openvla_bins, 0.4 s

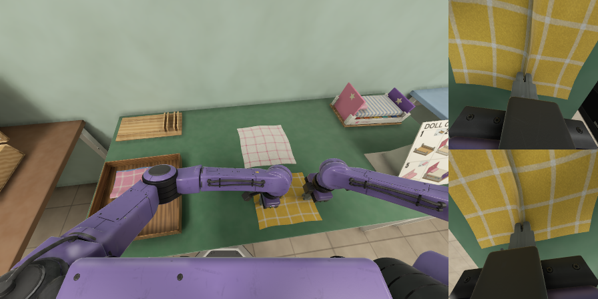R 339 193 678, -1 57 82, -9 -82 57, 2. L 157 210 665, -1 57 82, 9 82 -57, 2. Base. Head 0 55. Camera 682, 0 -57 -82

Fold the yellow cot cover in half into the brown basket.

128 108 101 128 125 123 10 128 107 101 126 126 124 10 128 128 128 128 128
